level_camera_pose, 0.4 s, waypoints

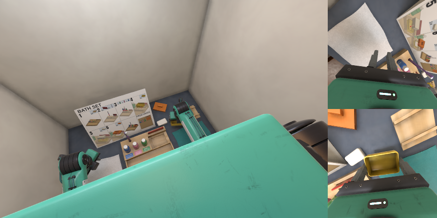R 93 814 433, -2 98 18, 100 0 8, 91. L -355 731 139, -7 98 19, 39 -15 91, 26. Base. Head -21 57. Camera 888, 0 84 54, 100 0 0
R523704358498598518600500508091 L411683285493598519539485591026 B500500500 E500500

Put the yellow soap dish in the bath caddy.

R513701336496599516597500525081
